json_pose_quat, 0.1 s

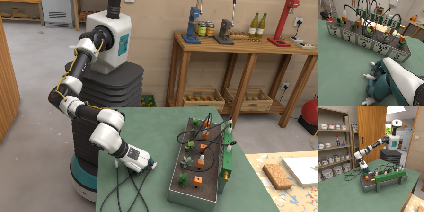R 495 -504 -4, -7 37 -93, 98 20 0, 0, tips 18 35 105, 20 57 107, 7 43 66, -10 40 59, -21 40 53. Base. Camera 787 -1110 701, -32 78 -54, 90 43 9
{"arm": {"position": [0.495, -0.504, -0.004], "rotation": [0.149, -0.620, -0.761, -0.123], "gripper": 0.000, "thumb": [0.018, 0.035, 0.105], "index": [0.020, 0.057, 0.107], "middle": [0.007, 0.043, 0.066], "ring": [-0.010, 0.040, 0.059], "little": [-0.021, 0.040, 0.053]}, "base": [0.000, 0.000, 0.000]}

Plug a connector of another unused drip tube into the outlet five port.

{"arm": {"position": [0.495, -0.504, -0.002], "thumb": [0.019, 0.043, 0.102], "index": [0.021, 0.048, 0.102], "middle": [0.007, 0.043, 0.064], "ring": [-0.010, 0.041, 0.058], "little": [-0.021, 0.041, 0.052]}}
